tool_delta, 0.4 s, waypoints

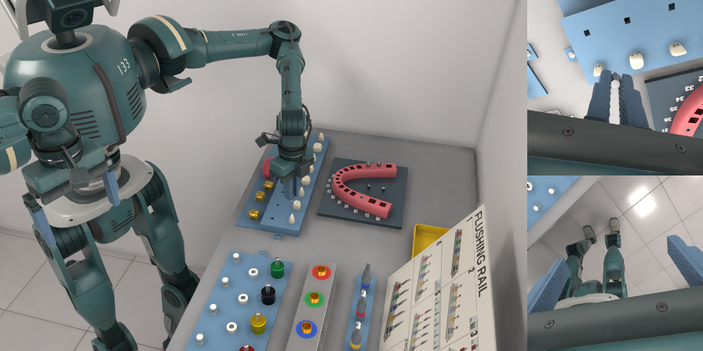R -311 553 610, 0 100 0, -67 0 -74, 110. L 48 825 981, 0 100 0, 71 0 70, 11. Base. Camera 923, -2 62 79, 100 3 0

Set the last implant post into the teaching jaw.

R500500499 L465550500500500401489 B500500500
